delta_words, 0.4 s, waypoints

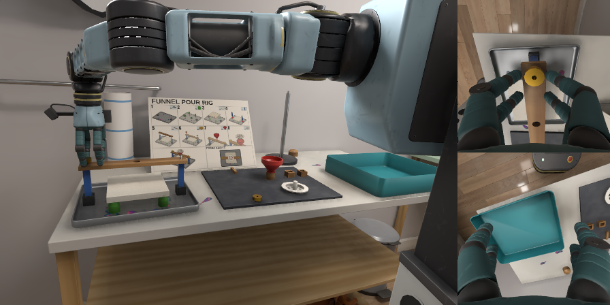R 573 49 847, 0 100 0, -100 0 -3, 112, tips 19 -66 131, 19 66 131, -19 66 131, -19 -66 131. L -336 205 638, 0 100 0, -34 0 94, 33, tips 18 24 131, 19 -25 131, -19 -24 131, -19 24 131. Base. Camera 338, 1 26 97, 100 -6 0

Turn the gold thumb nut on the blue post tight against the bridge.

R right 0 tipaway 0 L left 13 away 12 ccw 56t500500500i500500500m500500500r500500500 B500500500
